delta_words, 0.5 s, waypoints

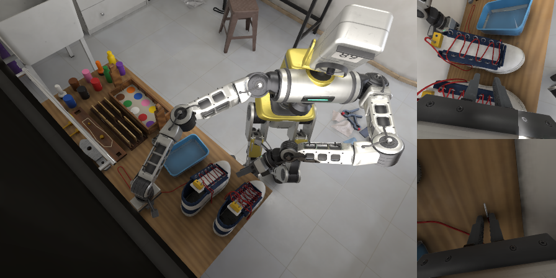R -191 1086 286, -2 100 -3, -71 -4 -71, 13. L 179 941 378, -69 72 -11, 54 60 59, 28. Base. Camera 1859, 5 87 49, 100 -5 0

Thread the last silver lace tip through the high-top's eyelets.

R down 2 near 1 B500500500
